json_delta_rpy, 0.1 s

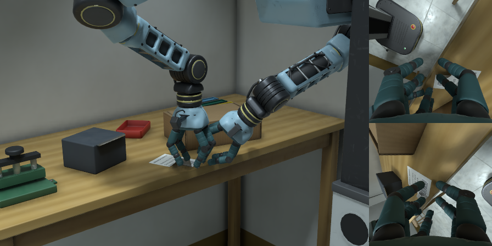R 373 39 829, 57 40 -72, -59 -41 -69, 20, tips 19 -18 131, 19 18 131, -19 18 131, -19 -18 131. L 354 109 835, -2 -1 -100, 87 49 -2, 27, tips 19 22 131, 19 -21 131, -19 -21 131, -19 20 131. Base. Camera -599 816 1274, 78 -56 -28, -59 -81 -2

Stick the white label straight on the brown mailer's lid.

{"left": {"position": {"x": 0.3, "y": -1.1, "z": 0.4}}}
